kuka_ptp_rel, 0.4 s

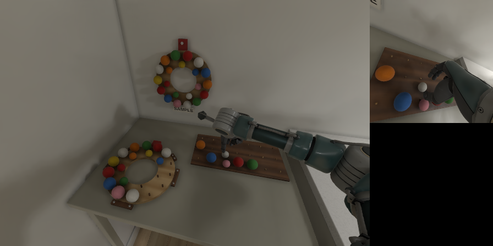R joints 81 50 -86 97 47 -89 94, 613 -259 76, 1 0 -100, 70 -71 0, 41, tips 15 19 125, 23 74 125, 6 75 126, -10 40 66, -22 39 59. Torso joints 670. Base. Head -7 36. Camera 141 -15 558, 81 -10 -58, -13 -99 0

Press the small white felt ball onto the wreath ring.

PTP_REL {A1 -3.30, A2 -0.57, A3 -2.39, A4 -1.72, A5 -2.78, A6 4.19, A7 2.38}
SET_torso({t1 1.3})
